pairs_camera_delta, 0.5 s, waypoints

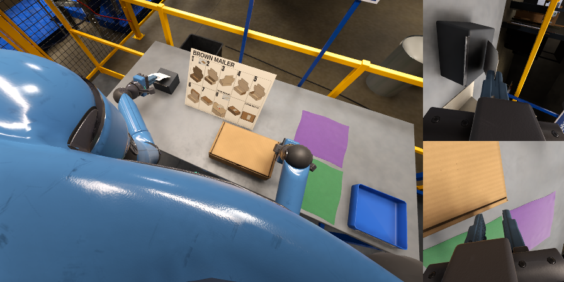R 303 38 720, 19 -4 98, 36 -92 -11, 30. L -308 -336 882, 38 -62 68, 15 -68 -71, 0. Base. Camera 813, 0 -40 -92

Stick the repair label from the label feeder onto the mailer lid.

L: position x=+4 y=-8 z=-36 rotation rx=-7.0 ry=-2.8 rz=+1.3 grip=+1 | base forward=+0 left=+0 turn_left=+0.0
